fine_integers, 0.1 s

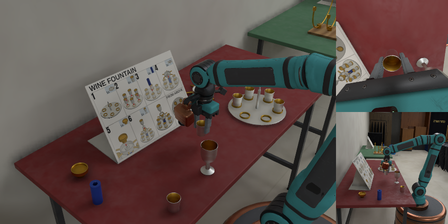R 401 -169 85, 1 1 -100, -87 50 0, 42. Camera 214 928 899, 23 -80 -56, -96 -27 -1
40130,-16893,8521,-15661,27078,97,4163

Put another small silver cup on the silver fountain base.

35602,-24026,8829,-15723,27206,-13,2942
